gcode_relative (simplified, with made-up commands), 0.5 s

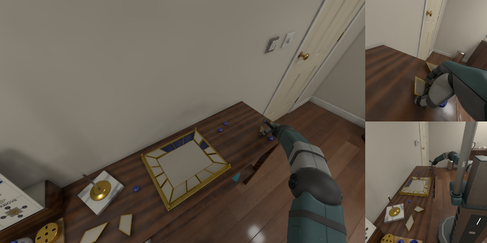R 731 466 816, -1 47 -88, 100 1 0, 27, tips 15 17 124, 15 75 126, 6 43 74. Base. Head 57 46. Camera -16 241 1514, 38 59 -72, 84 -54 0

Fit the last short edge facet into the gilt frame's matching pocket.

G91 G1 X-7.8 Y7.4 Z-0.1 A6.1 B-0.3 C-3.8 S10.7
M100 (thumb) 0.7 7.8 -1.5
M100 (index) 0.7 -7.2 -1.5
M100 (middle) 0.3 0.0 -4.2
